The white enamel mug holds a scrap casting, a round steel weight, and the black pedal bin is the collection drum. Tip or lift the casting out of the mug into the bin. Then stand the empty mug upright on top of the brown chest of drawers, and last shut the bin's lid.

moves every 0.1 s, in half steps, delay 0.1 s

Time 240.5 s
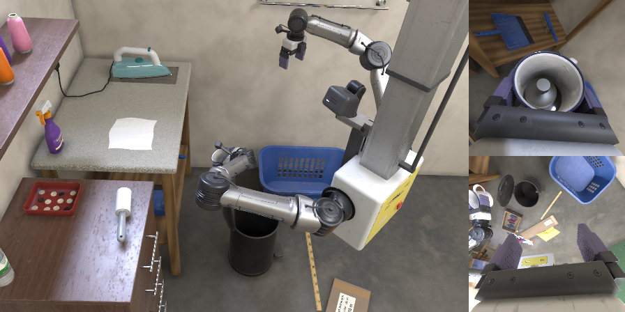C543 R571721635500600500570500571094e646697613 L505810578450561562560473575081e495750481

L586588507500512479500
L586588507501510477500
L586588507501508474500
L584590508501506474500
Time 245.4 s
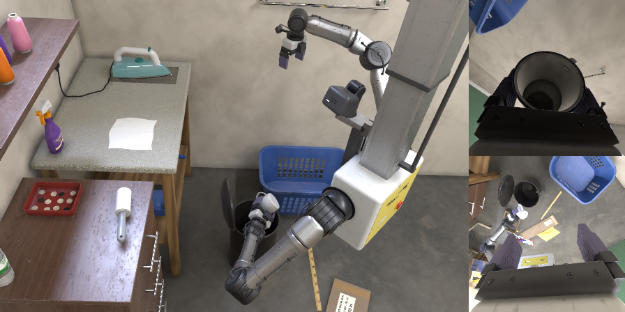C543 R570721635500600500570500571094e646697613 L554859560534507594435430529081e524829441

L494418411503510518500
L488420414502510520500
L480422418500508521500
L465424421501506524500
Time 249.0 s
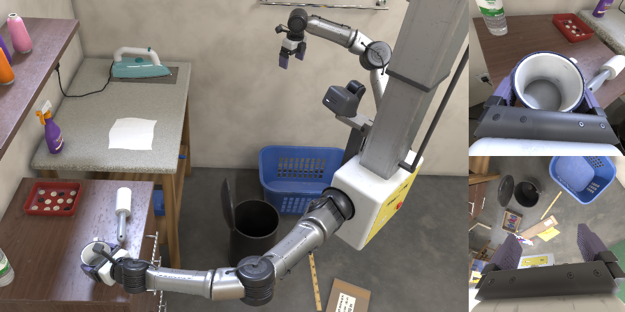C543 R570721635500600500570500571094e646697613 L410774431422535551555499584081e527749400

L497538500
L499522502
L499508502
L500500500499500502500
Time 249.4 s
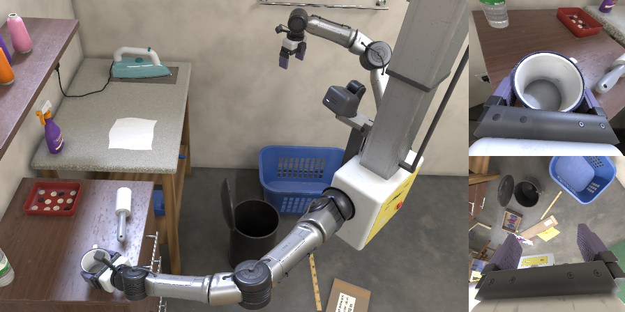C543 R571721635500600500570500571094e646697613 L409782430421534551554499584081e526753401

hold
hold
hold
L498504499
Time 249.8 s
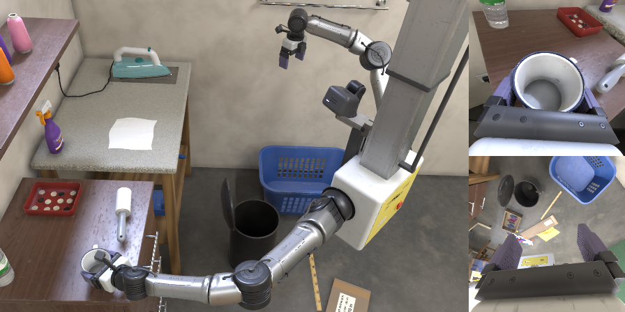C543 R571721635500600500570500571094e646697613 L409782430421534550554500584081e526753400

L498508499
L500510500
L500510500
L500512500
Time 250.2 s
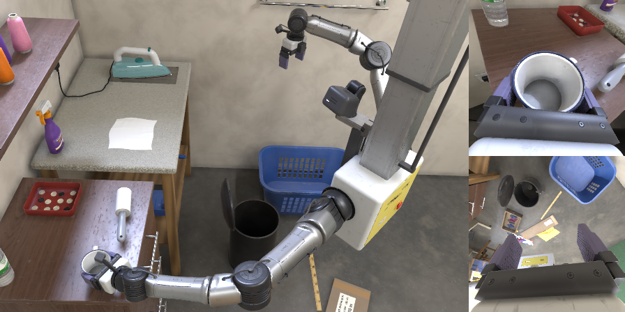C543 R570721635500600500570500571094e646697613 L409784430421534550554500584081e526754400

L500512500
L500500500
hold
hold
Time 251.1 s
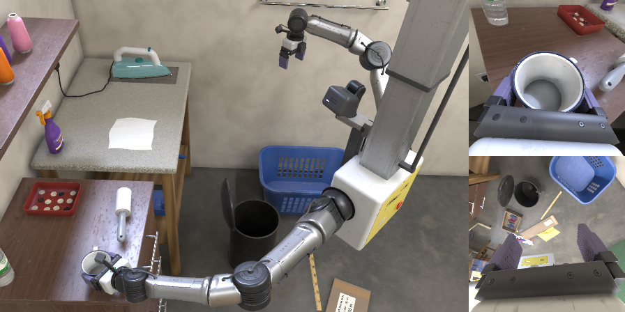C543 R570721635500600500570500571094e646697613 L409784430421534550554500584081e526755400

hold
hold
hold
hold
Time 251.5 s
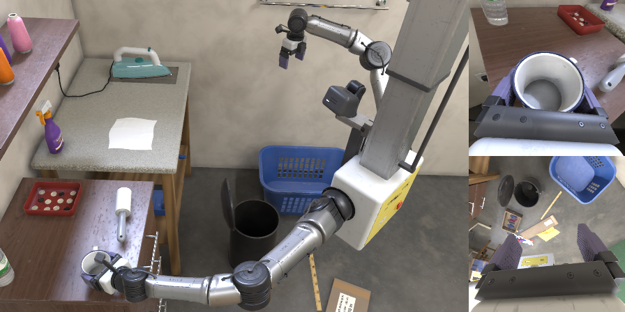C543 R570721635500600500570500571094e646697613 L409784430421534550554500584088e526755401

hold
hold
R488526487499504502500e503512515 L517494489
R475552474499508504500e502518523 L535486477
R464576462500512506500e498526527 L547474466
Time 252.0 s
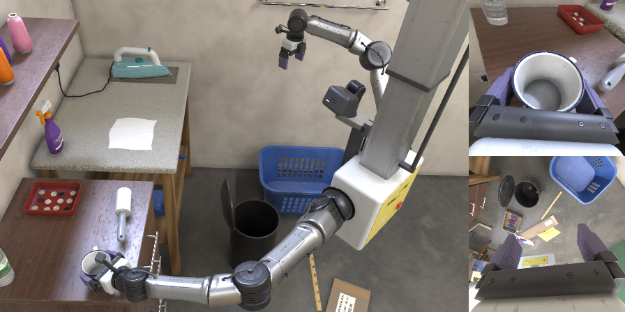C543 R569722634499600500571501570094e646698614 L410784430421534551554500584094e527754400

R458588454499514507500e492530528 L551466464
R452596452498514509500e485526521 L550456466
R450598450498514509500e478518510 L546452471
R449600449498516509500e471516504 L536454476
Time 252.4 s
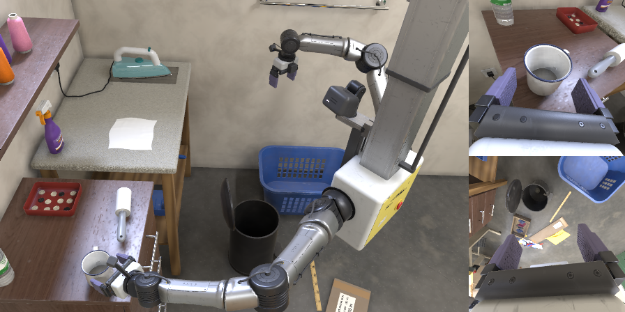C543 R561741624494600500577505563094e644703619 L421777423420534550553500585094e537746393

R450604448498516509500e463518500 L528462479
R450602448498516509500e457520498 L516478490
R449602449499516507500e450522494 L505490497
R449602452499516507500e445524491 L499498502
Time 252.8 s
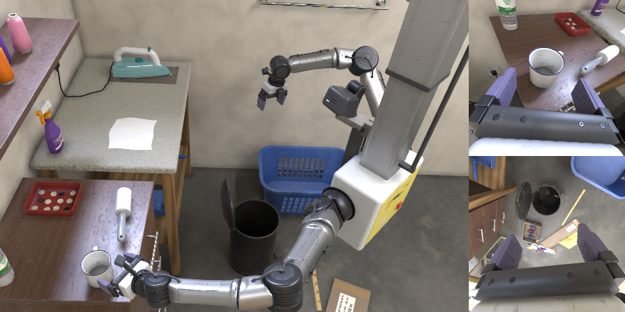C543 R550763613489599499584510553094e636707619 L427769419421534550553500585094e544740391

R450602450499516510500e441526487
R452600449499516510500e439526483
R450602448498514509500e433530477
R449602449498514509500e433546486
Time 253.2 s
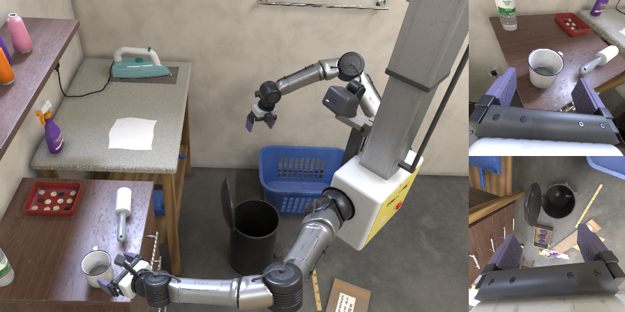C543 R540785602483598500589515543094e624712616 L427769419421534550554500584094e544740391

R450600448497514510500e435556487
R451600446497514513500e438558484
R453600444497514513500e438564484
R454598446495514512500e442572485
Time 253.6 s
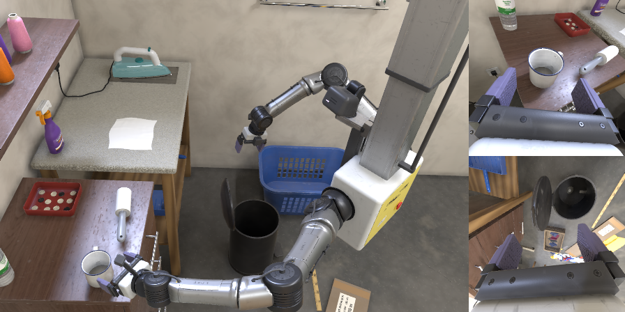C543 R529807590476597500592523533094e609723612 L427769419421534550554500584094e544740391

R457592448494514513500e449570483
R464578456495512512500e457562482
R473558467497508510500e471554491
R484534481e486538498
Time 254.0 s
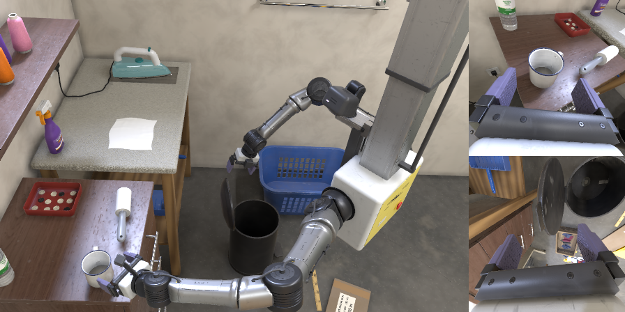C543 R521826578468595499592532522094e598738608 L427769419421534550554500584094e544740391

hold
hold
hold
hold
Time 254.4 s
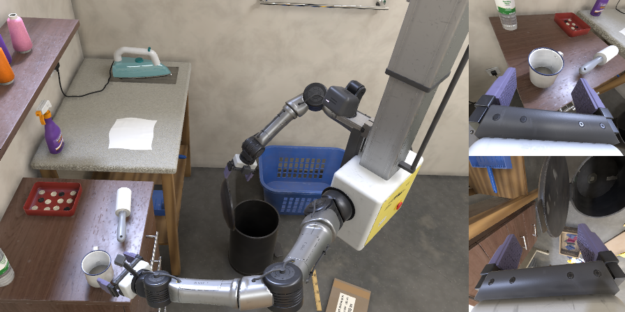C543 R519831576465594498592534521094e596743608 L427769419421534550554500584094e544740391

hold
hold
hold
L498500499
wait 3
R493524502499502502500
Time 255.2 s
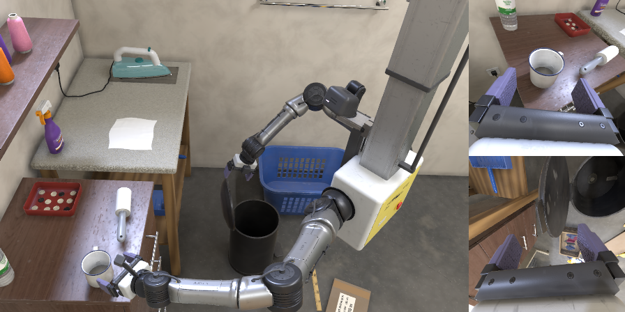C543 R519831576465594498592534521094e596743608 L427769419421534550554500584094e544740391

R486552501497504503500e492556509
R482572500498504506500e489576509
R483578501496506507500e495586512 L501500498
R497572503495504509500e500574513
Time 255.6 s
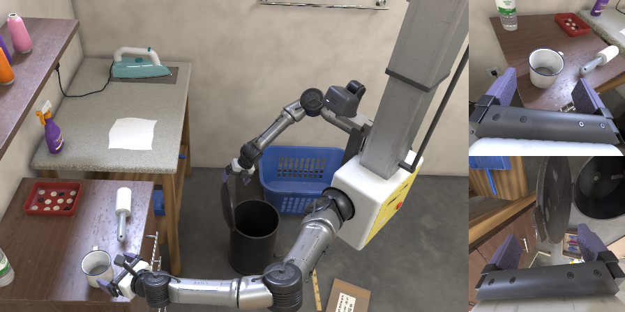C543 R516840576463593498591536518094e595753609 L427769419421534550554500584094e544740391

R518558507495504509500e516554524 Le500498500
R546532510496502507500e538528545
R575516511496500507500e558526565
R592514512495498509500e576538574
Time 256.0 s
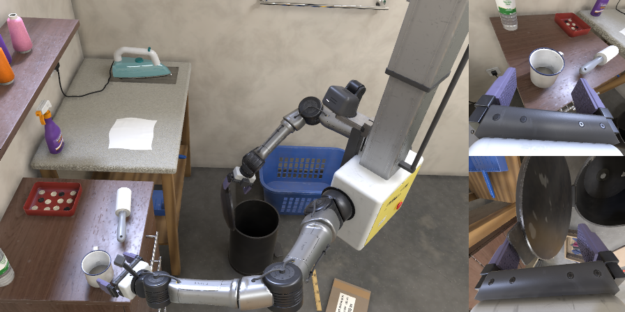C543 R520852577458591496589542514094e598765614 L427769418421534550554500584094e544740391

R599522513495498509500e595562577
R599532513495498512500e600572568
R595544512494498513500e607586556
R589562509493498512500e604594541
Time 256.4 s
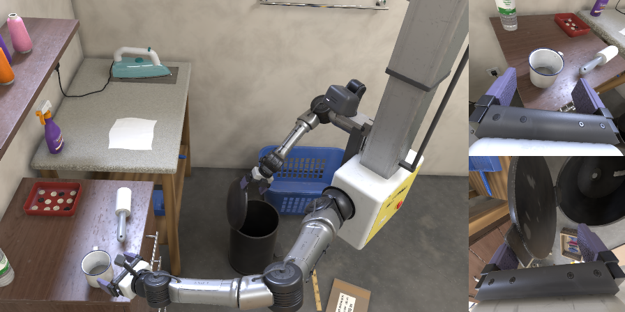C543 R540856581451587492586550514094e616776631 L427769418421534550554500584094e544740391

R582576509494498510500e593588523
R570590504495498506500e584594506
R558596502496498505500e577596492
R545598499497498503500e560580485
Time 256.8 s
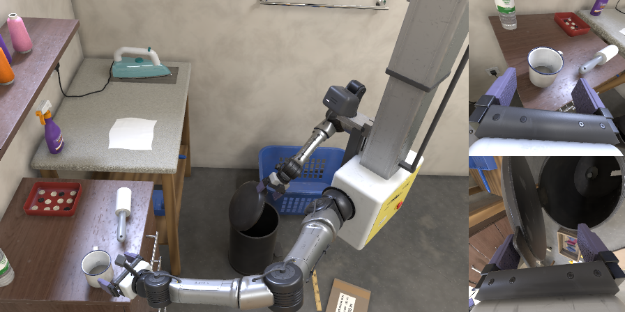C543 R558868584442580487579560513094e639795638 L427769419421534551554500584094e544740391

R540584502498498506500e550562484
R536576507498498506500
R532572509497498503500 L502502504
R525560505497498503500
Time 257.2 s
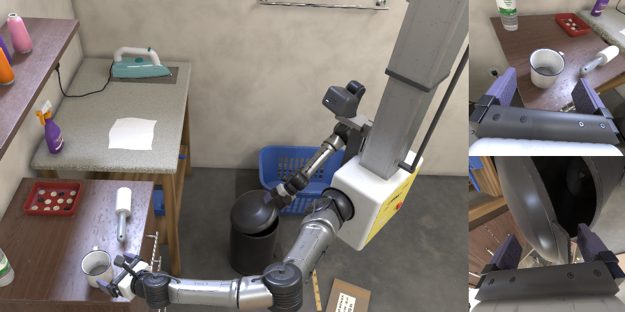C543 R566888584439577485577563512094e651811634 L427769418421534550554500584094e544740391

R517548501
R513536500500500503500
R510526501
R509518502
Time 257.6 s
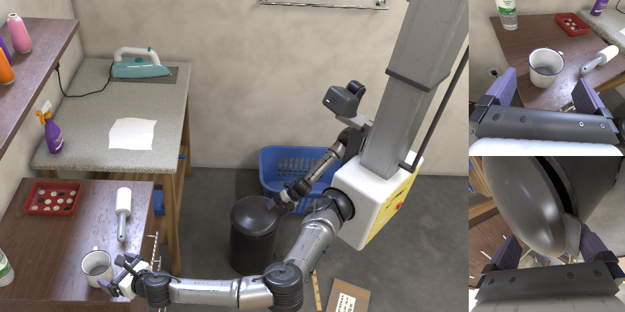C543 R571899585437576483575565512094e656818631 L427769419421534550554500584094e544740391

R506512502
R504508501
R503508500
R504508501
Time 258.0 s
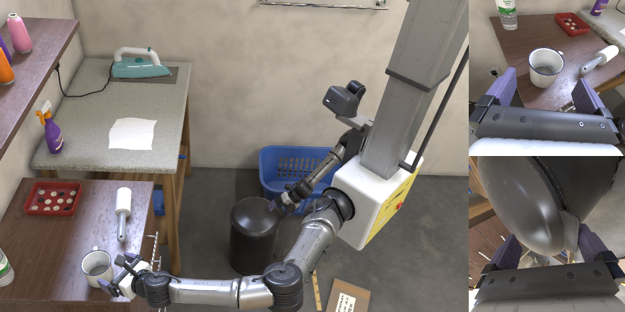C543 R572902585437576483575565512094e658821630 L427769419421534550554500584094e544740391

R506506500
R513498500
R523488504e517486511
R537464505
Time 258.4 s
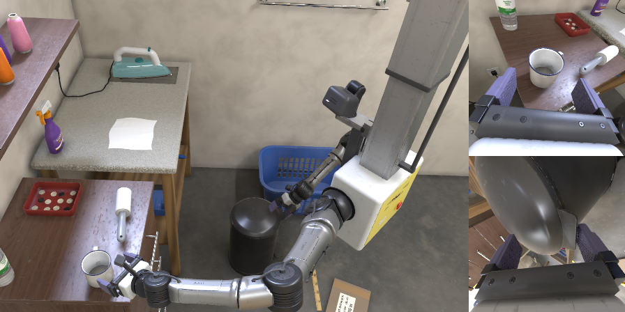C543 R574903585437576483575565512094e660821629 L427769419421534550554500584094e544740391

R549438510
R556422511
R558416509e558440533
R550424506e551442527
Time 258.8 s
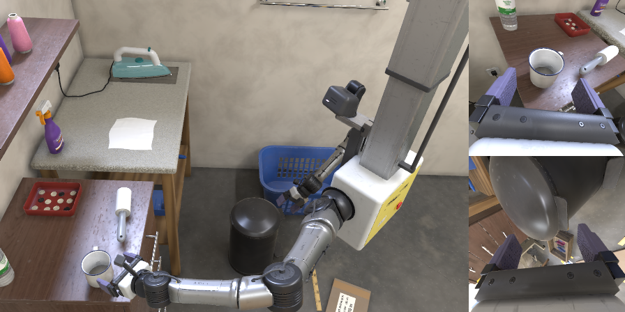C543 R583891587437576484575565512094e669813635 L427769419421534550554500584094e544740391

R540440505
R521466502
hold
hold
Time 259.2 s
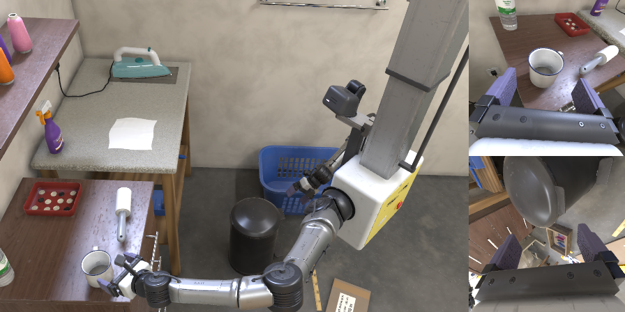C543 R592878589437576484575565512094e678804639 L427769419421534550554500584094e544740391

hold
hold
hold
hold
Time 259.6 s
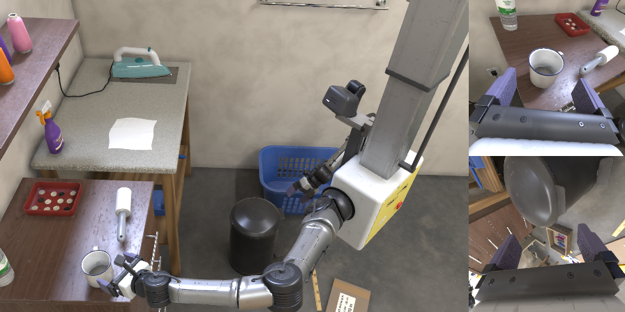C543 R592878588437576483575565512094e678804639 L427769419421534550554500584094e544740391

hold
hold
hold
hold
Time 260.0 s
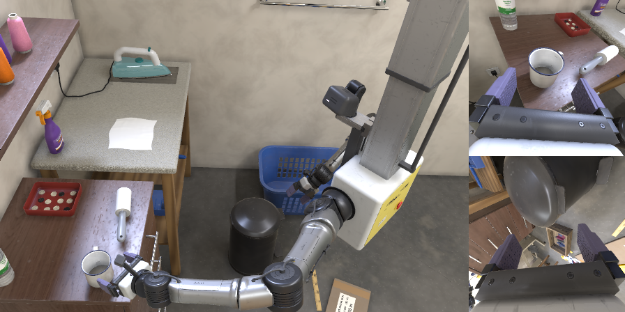C543 R592878588437576483575565512094e678804639 L427769419421534550554500584094e544740391

hold
hold
hold
hold
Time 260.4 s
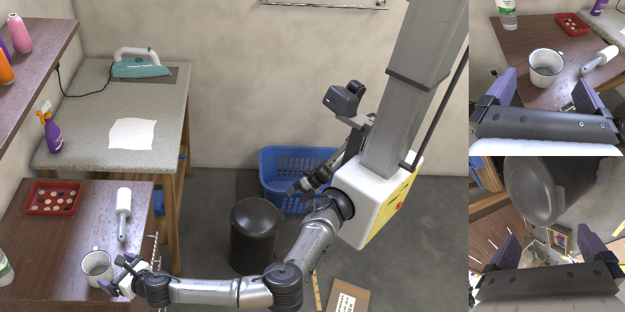C543 R592878588437576483575565512094e678804639 L427769419421534550554500584094e544740391

done
